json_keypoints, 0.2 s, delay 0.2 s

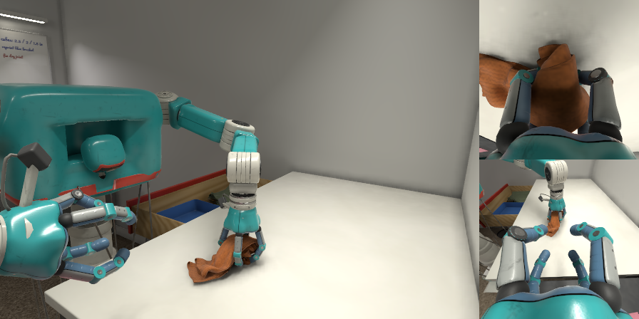R 553 -240 998, -1 96 -28, 71 -19 -68, 50, tips 0 -32 123, 31 0 123, 0 31 123, -31 0 124. L 538 74 810, 0 -1 -100, -41 91 -1, 30, tips 0 24 121, 20 0 120, 0 -20 120, -20 0 120. Base. Camera 899 -435 1177, -58 79 -21, 81 59 2
{"right": {"points": [554.9, -355.3, 1032.0, 528.5, -233.5, 1022.0, 578.1, -246.7, 974.7], "thumb": [0.0, -31.7, 123.2], "index": [30.9, 0.0, 123.4], "middle": [0.0, 31.5, 123.3], "ring": [-31.2, 0.0, 123.5]}, "left": {"points": [537.5, 75.7, 930.2, 527.5, 97.4, 809.9, 548.4, 51.5, 810.5], "thumb": [0.0, 23.8, 120.7], "index": [20.4, 0.0, 120.4], "middle": [0.0, -20.0, 120.0], "ring": [-20.0, 0.0, 120.1]}, "base": [0.0, 0.0, 0.000]}

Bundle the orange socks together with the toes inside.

{"right": {"points": [555.1, -355.3, 1031.8, 528.7, -233.6, 1021.8, 578.2, -246.7, 974.5], "thumb": [0.0, -31.8, 123.2], "index": [31.3, 0.0, 123.4], "middle": [0.0, 31.2, 123.1], "ring": [-31.3, 0.0, 123.5]}, "left": {"points": [537.6, 76.0, 929.4, 522.8, 108.1, 809.0, 553.3, 41.3, 809.8], "thumb": [0.0, 35.0, 123.7], "index": [35.9, 0.0, 123.4], "middle": [0.0, -32.3, 123.6], "ring": [-33.3, 0.0, 123.7]}, "base": [0.2, 0.0, 0.000]}
